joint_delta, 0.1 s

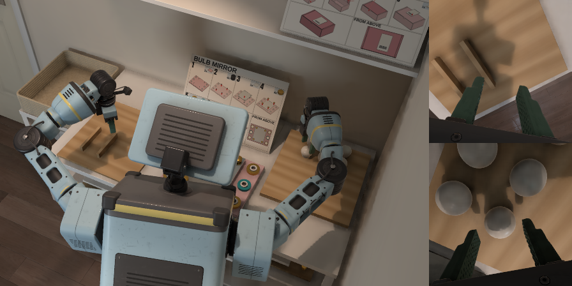R joints 130 44 -92 59 -88 94 -103, 647 -412 80, 0 -1 -100, -89 -47 1, 55. L joints 136 56 -81 97 98 -107 -18, 525 337 173, 1 0 -100, -87 -49 -1, 43. Torso joints 288. Base. Camera -674 -225 1470, 67 9 -74, 16 -99 2

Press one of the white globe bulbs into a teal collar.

R480503499506495479503500 B500500500
